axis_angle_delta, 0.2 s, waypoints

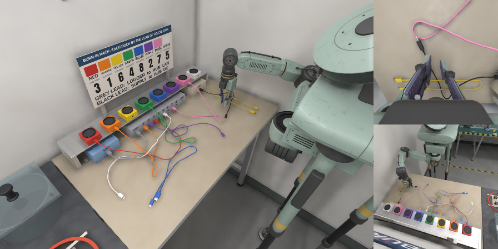R 604 -186 917, 0 0 -100, 100 1 0, 20. Base. Camera 150 638 1582, 49 -56 -67, -76 -66 -1

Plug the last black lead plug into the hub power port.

position: -1.6 0.9 -0.5; rotation: 0.02 0.01 1.00 9.0
base: 0.0 0.0 0.0
